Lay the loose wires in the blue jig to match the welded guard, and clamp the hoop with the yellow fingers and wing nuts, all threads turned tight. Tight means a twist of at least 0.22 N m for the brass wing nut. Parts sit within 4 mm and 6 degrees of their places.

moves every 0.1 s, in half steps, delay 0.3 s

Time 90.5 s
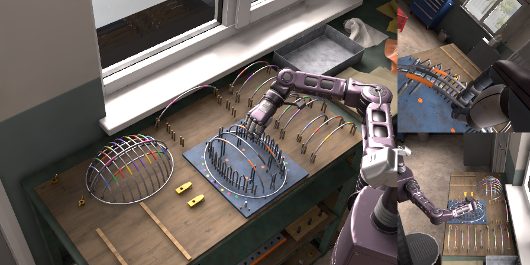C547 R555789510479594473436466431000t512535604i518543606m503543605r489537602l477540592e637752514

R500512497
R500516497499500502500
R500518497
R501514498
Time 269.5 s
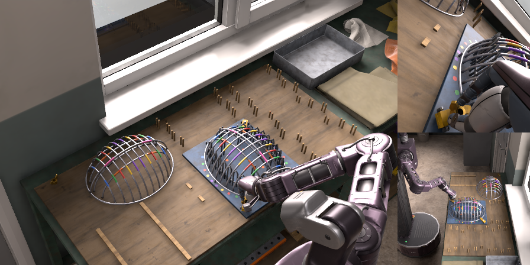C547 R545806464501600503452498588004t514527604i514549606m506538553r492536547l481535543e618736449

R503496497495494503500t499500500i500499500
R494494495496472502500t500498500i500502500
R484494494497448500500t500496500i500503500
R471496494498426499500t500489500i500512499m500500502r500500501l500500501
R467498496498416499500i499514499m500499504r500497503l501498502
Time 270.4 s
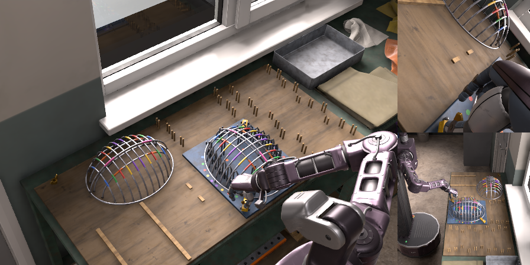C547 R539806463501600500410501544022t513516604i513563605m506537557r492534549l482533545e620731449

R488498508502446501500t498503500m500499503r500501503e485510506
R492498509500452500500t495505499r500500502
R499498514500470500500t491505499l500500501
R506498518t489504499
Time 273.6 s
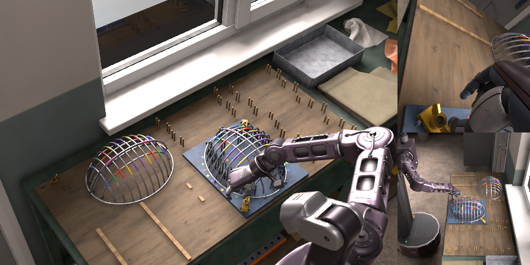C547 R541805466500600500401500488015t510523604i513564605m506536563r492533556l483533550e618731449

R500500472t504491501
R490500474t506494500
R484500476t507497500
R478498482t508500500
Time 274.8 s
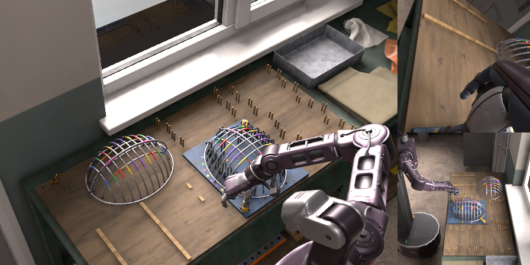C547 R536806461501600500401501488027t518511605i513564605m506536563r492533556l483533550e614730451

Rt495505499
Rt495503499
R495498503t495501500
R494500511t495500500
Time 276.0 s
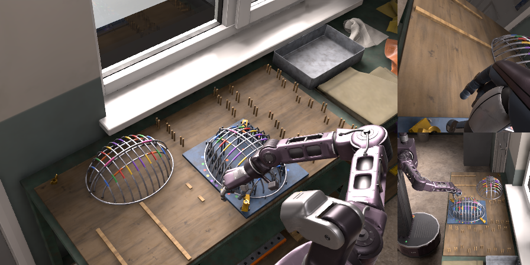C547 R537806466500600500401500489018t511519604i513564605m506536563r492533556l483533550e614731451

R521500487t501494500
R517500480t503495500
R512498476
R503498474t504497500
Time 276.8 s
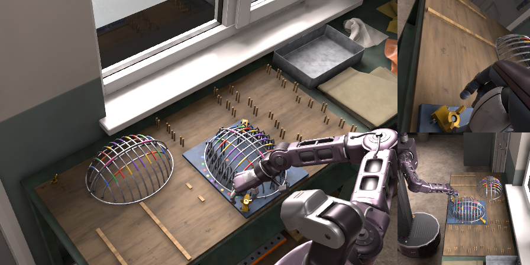C547 R543806462500600500401500488026t509511604i513564605m506536563r492533556l483533550e620730448

R475498490t506505500
R473498496t504506500
R473498504t503508500
R475498511t501509500
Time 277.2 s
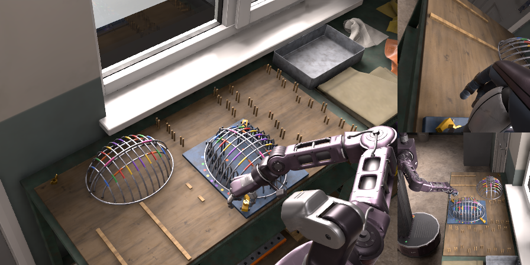C547 R540806459500600500401500488028t514509604i513564605m506536563r492533556l483533550e618730450

R482500516t499509500
R488500521t497508500
R495498525
R504498524t495505499
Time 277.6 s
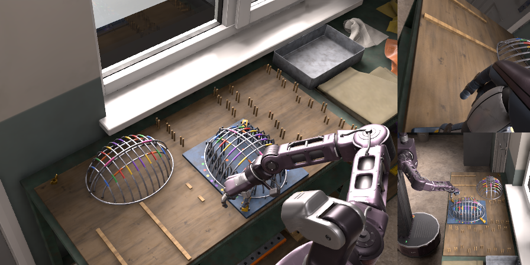C547 R536806461500600500401500489024t518514605i513564605m506536563r492533556l483533550e614730451

R512500520t494502499
R517500517t493500500
R520500511t493498500
R523502503t493496500
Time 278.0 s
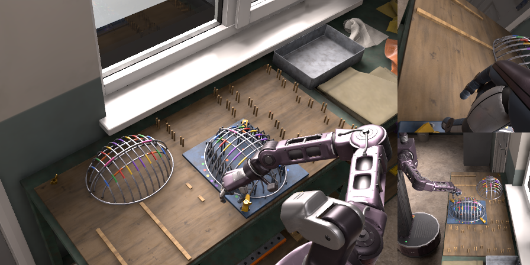C547 R536806465500600500401500489017t517521604i513564605m506536563r492533556l483533550e614731451

R524502496t494494500
R523502491t496492500
R520502483t498491501
R513502477t500490501
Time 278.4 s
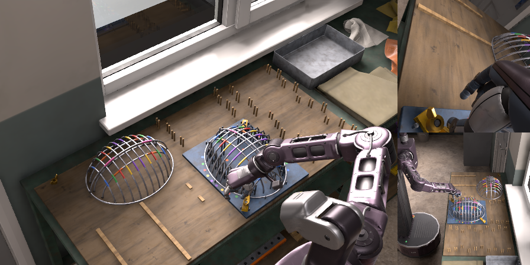C547 R540806467500600500401500489015t511522604i513564605m506536563r492533556l483533550e617731450

R507500472t502491501
R500500472
R493500474t505495500
R485500477t506498500e491492505
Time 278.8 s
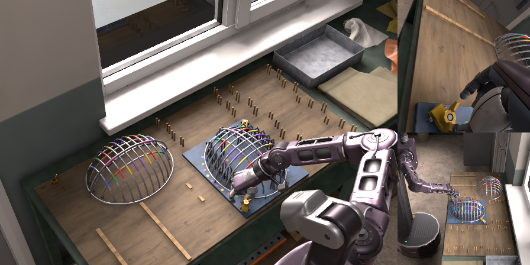C547 R543806464500600500401500488023t507514604i513564605m506536563r492533556l483533550e620731448

R480498481t507500500
R476498488t508503501
R474498494t508506501
R475498502t506509500
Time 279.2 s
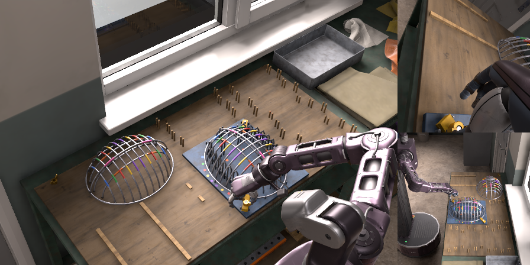C547 R541806460500600500401500488030t509507604i513564605m506536563r492533556l483533550e619730449

R479500506t504511500
R484500507t501512499
R489498504t499511499
Rt497509499
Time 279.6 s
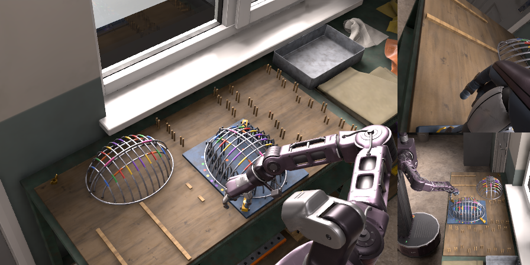C547 R537806460500600500401500489029t517509605i513564605m506536563r492533556l483533550e615730451

R497498500t496507499
Rt495506500
Rt495504500
Rt495503500
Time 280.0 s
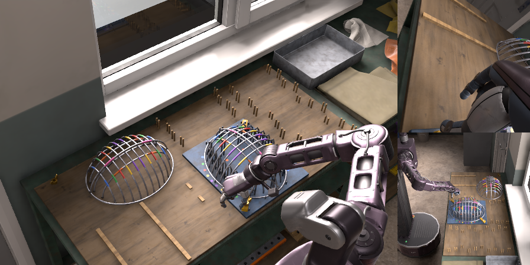C547 R536806461500600500401500489021t517517604i513564605m506536563r492533556l483533550e614730451

Rt494501499
Rt494500499
Rt495504499i500498500
R502488501500492500500t497504500i500490500
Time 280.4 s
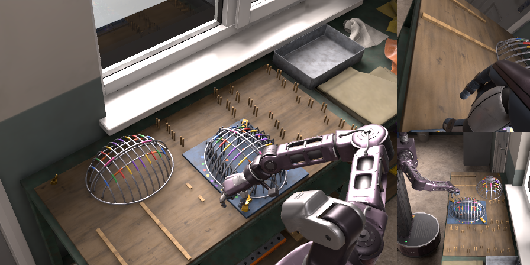C547 R535806461500600500401500489018t515519604i513564605m506536563r492533556l483533550e614730451

R505470504500482500500t498503500
R512472505500466500500t498502501i499495500
R517484501500450500500t500501500i500498499
R520496501500440500500t501512497i501488497m500500498r500501498l500500499
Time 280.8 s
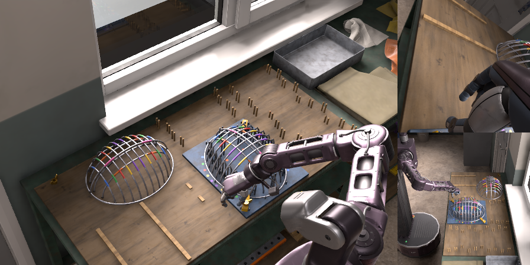C547 R536804461500600500401500483011t513523604i513557605m506536563r492533556l483533550e615730451

R520498504500436500500t500502499i500497499m500501500r500501500l499500500
R520500504500434500500t501511497i502490497m500500498r500500499l500500499e471506510
R520500504500436500500t499495502i499506502m500500501r500500501l500500501
R520498504501436498500
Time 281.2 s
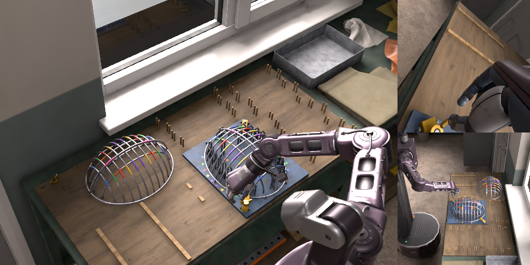C547 R540802462500600500415500448000t513530603i514548604m506536562r492534555l482533549e614733451

R520500504501438498500
R516512503501452498500
R509528502500472500500
R504528498500514500500
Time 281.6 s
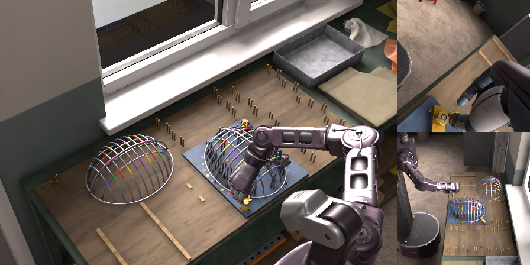C547 R544802463500600500445500416007t512526604i513554605m506536562r492534556l482533550e607734453

R501514498501556498500e540498489
R503502497501582498500e560486484
R501498498500588500500t501500500
R500498497500586503500
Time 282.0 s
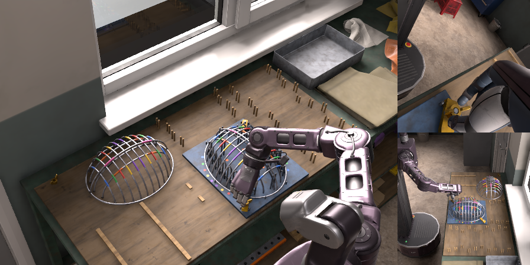C547 R545807464500600500442500419008t512525605i513554606m506536562r492534556l482533550e608736453

R498498499502582501500
R498498499500576500500
R498498499500574500500e527476489
R498498499500568500500t503501499i499499499
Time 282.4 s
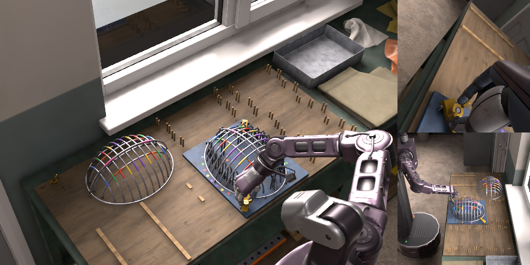C547 R546807464501600500406501465009t511524605i513555606m506536562r492534556l482533550e619733449

R498498499502564501500t505501499e521498487
R498498499500562500500
R500498500500560500500t507502500
R500498500502556501500t506507499i500494499m500500499r500500499l500500499
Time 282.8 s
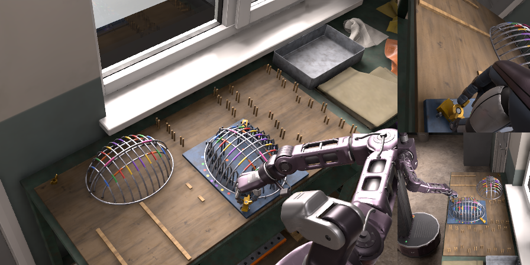C547 R545807463501600500401501511010t508523604i513554605m506536562r492534556l482533550e624730447

R500498500502554501500t507515497i501487496m500500497r500500497l500500498
R502498501502550501500t508522493i502480492l501500498
R500498503500546500500t508518494i502482493m500500497l501500498
R503498503500532500500t508510497i501486495m500500497r500500498l501500498
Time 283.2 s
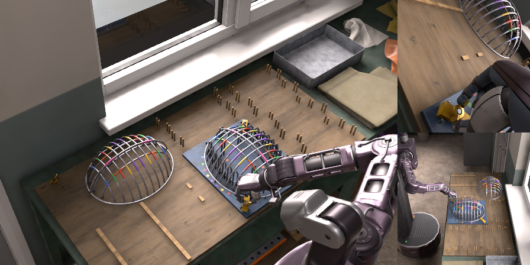C547 R545807463500600500412500547006t506526603i514553605m506536561r492534554l482533549e626733445

R506496502501518498500t509503500i500492497r500500498
Rt509500501i499496498m500500497r500500498l500500498
Rt509497502i498498499r500500498l500500498
R506496502t509496502i498499499
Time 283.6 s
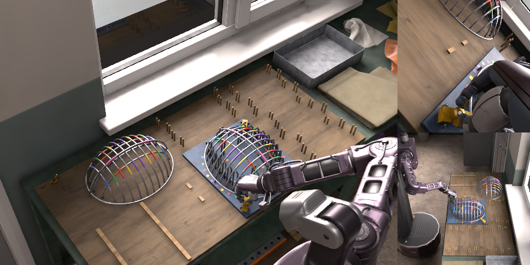C547 R545807463500600500423500564000t504533601i515551605m506537557r492534552l483533547e625735445

R506496502500494500500m500501499
R506498502500470500500t508493503i498501500m500500502r499500501l500500501
R506498502500448500500t508490503i498504500m500500505r500499502l500499502
R504496501500440500500t508489503i499505501m499499506r500500505l500500504
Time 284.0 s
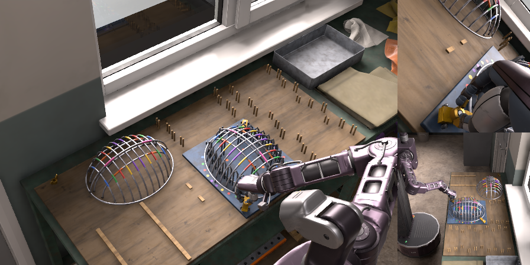C547 R545807463500600500422500563000t504533601i515552605m506537555r492534550l482533545e625735445

R504492501500444500500t507488503i498505501m499500505
R499484502500458500500t507490502i498504500e495474506
R497472500500474500500t506494501l500500501
R496454499500488500500t504496500r500500501l500500501
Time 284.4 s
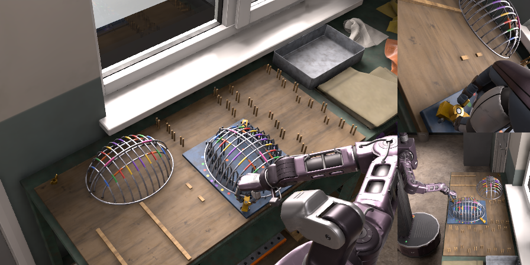C547 R546806463500600500405500530010t510523604i514557606m505536561r492534554l482533549e626732445

R500436497t501500500i499500500
R500412497t498502500i500499500
R500400497t497503500
R497410497
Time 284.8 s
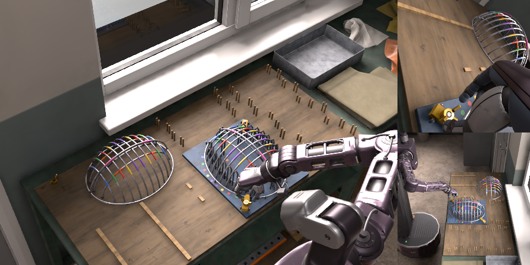C547 R546798464500600500402500519018t515517605i512559605m505537562r492534555l482533550e628728445

R497436497
R498470499t500501500
R498488499
hold
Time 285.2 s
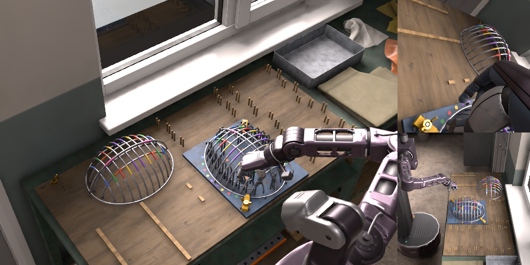C547 R546781464500600500402500519015t512520605i513558605m505537562r492534556l482533550e631725442

hold
hold
B501500504
B504500512
B507500524
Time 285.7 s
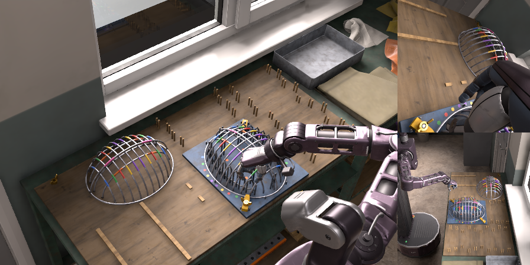C547 R546780464500600500402500519014t512521605i513558605m505537562r492534556l482533550e631725442

B511499536
B514499548
B516500557
B519500565
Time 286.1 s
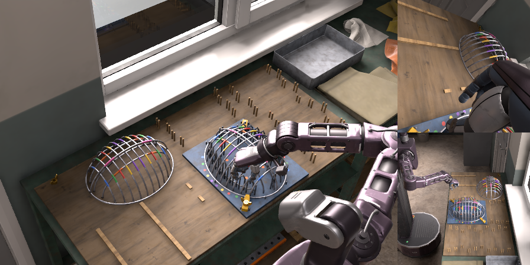C547 R537779464500600500401500513014t512521605i513558605m505537562r492534556l482533550e623725448

B521500571
B522500576
B523501580
B524501581
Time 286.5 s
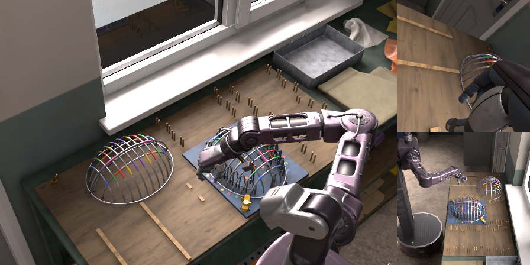C547 R509779462500600500400500494014t512521605i513558605m505537562r492534556l482533550e598725463

B524500581
B523500580
B521500575
B520500569
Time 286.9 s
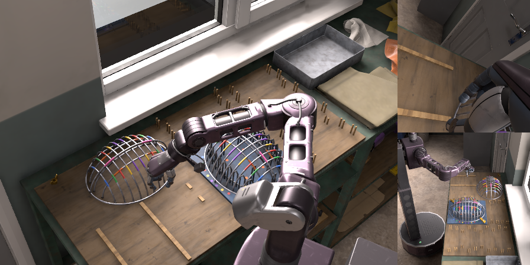C547 R476780453500600500404500471014t512521605i513558605m505537562r492534556l482533550e561725474

B518500561
B516500553
B512500543
B509500533
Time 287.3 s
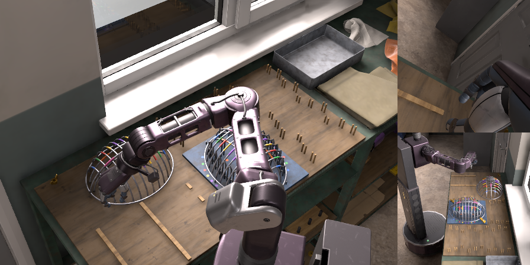C547 R449780439500600500412500453014t512521605i513558605m505537562r492534556l482533550e529725476

B506500521
hold
hold
hold
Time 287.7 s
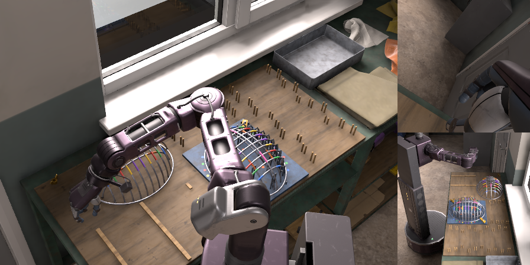C547 R437780430500600500417500444014t512521605i513558605m505537562r492534556l482533550e513725475

hold
R500500497
hold
hold
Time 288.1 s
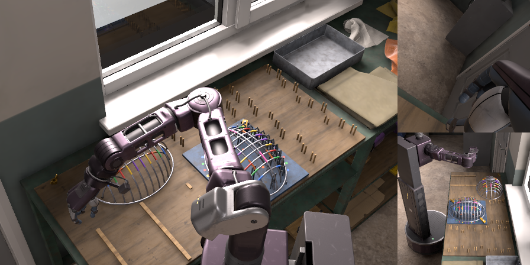C547 R437780430500600500417500444014t512521605i513558605m505537562r492534556l482533550e513725475

hold
R489500517500510500500t500498500i500501500
R473500540500522500500
R454500568500536500500
R441498587502546501500
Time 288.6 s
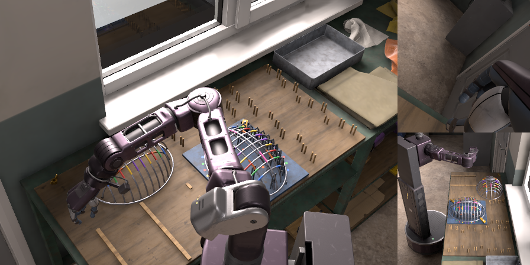C547 R437780430500600500417500444014t513521605i513558605m505537562r492534556l482533550e513725475

R433498600502552501500
R429498605502556501500
R428498606502558501500
R428500606502556501500e446488484
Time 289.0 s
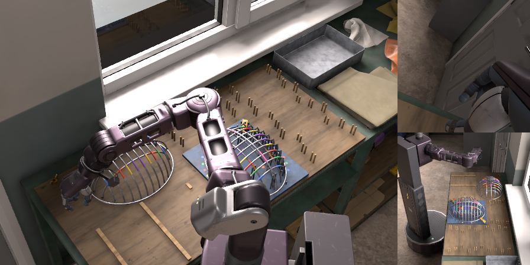C547 R427780444500600500406500467016t512519605i513559605m505537562r492534556l482533550e510725475

R426498608502556501500e441490480
R428502606502556501500e431498474
R437528596503552500500e426510467
R447556580504544501500
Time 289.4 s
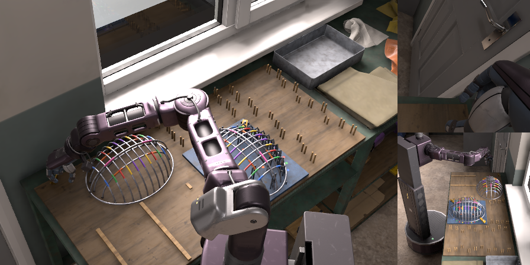C547 R413780466500600499400500505016t512519605i513559605m505537562r492534556l482533550e500723472

R466588550504528501500
R485606521
R499598504502504501500
R503570500
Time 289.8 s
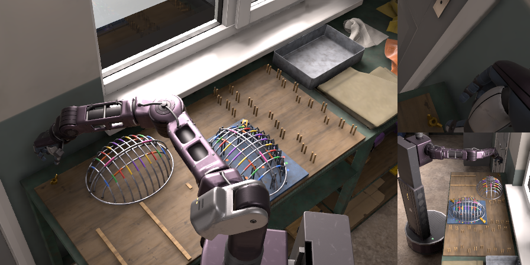C547 R401787484501600499407501537016t512519605i513559605m505537562r492534556l482533550e486728465

R504538498
hold
hold
hold
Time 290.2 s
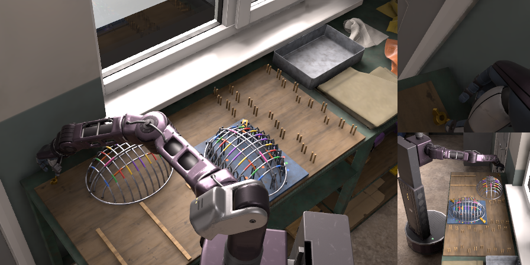C547 R400805486500600500408501540016t512519605i513559605m505537562r492534556l482533550e482736462

hold
hold
R503496497
hold
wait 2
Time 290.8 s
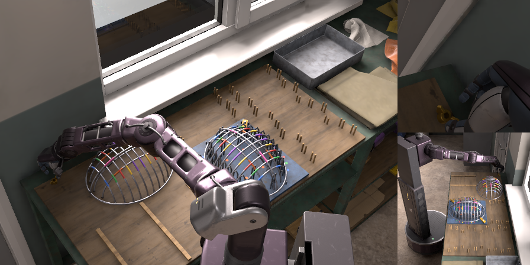C547 R400806486500600500408500540016t512519605i513559605m505537562r492534556l482533550e482736462

R503524497
R504546495
R503542497
R503522497
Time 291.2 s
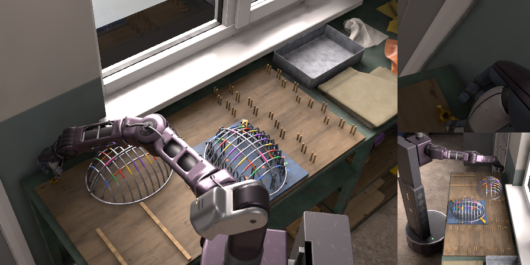C547 R400807486500600500408500540016t512519605i513559605m505537562r492534556l482533550e482737462

R503506497
R503502497
hold
hold
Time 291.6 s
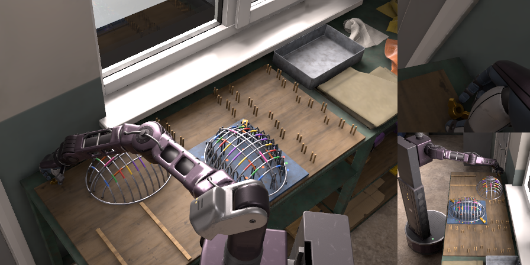C547 R400813485500600500408500540016t512519605i513559605m505537562r492534556l482533550e480741460

hold
Rt500507500i500495500
hold
Rt500506500i500495500
Rt500506500i500495500
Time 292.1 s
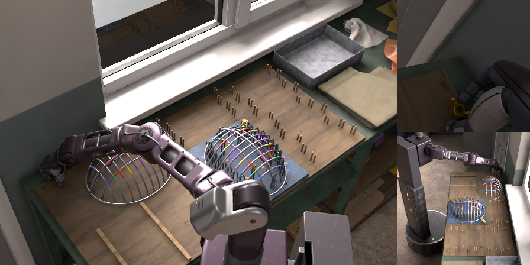C547 R400813486500600500408500540016t512519605i513559605m505537562r492534556l482533550e480741460

Rt500506500i500495500
Rt500504500i500499500
Rt501505498i501495498
Rt501509496i502490496m500500498r500500498l500500498
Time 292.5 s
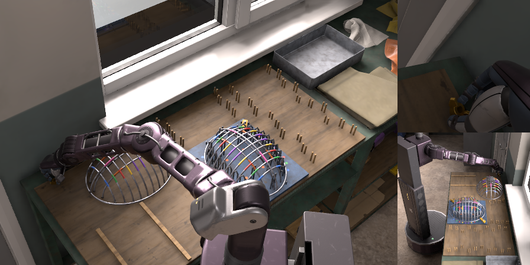C547 R400813486500600500408500540006t512526605i513554606m505537562r492534556l482533550e480741460

Rt501513495i502487495m500500497l501500498
Rt501511496i501490497r500500497
R503498497t500507498i500495499m500500497l501500498
Rt500505499i500496499r500500498
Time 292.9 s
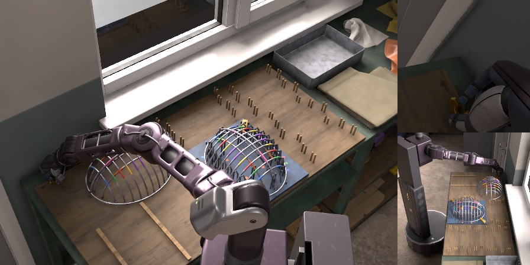C547 R400813486500600500408500540004t513527604i513552605m505537561r492534554l482533549e480741460

R503490497i501495499m500500497r500500498l500500498
R503474497t501505499
R501462498r499501498l500501499
R503456497e508472512
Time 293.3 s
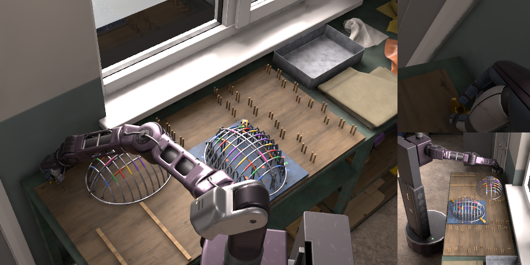C547 R400813485500600500408500540005t512527604i513553605m505537558r492534552l483533547e480741460

R503466497e506476508
hold
R503494497
hold
